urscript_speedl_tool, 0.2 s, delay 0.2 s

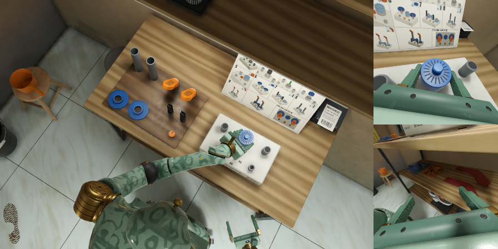R 253 1563 16, -20 37 90, 97 -5 24, 110. L 261 1357 365, 68 55 49, 59 0 -81, 67. Base. Camera 2266, 0 95 30, 100 0 0

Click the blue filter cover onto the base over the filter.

speedl(in_tool([0.000, 0.000, 0.000, 0.00, 0.00, 0.00]), a=5) # right
rq_move(0) # right
speedl(in_tool([0.018, 0.000, -0.013, 0.00, 0.00, 0.00]), a=5) # left
rq_move(123) # left
set_base([0.000, 0.000, 0.00])
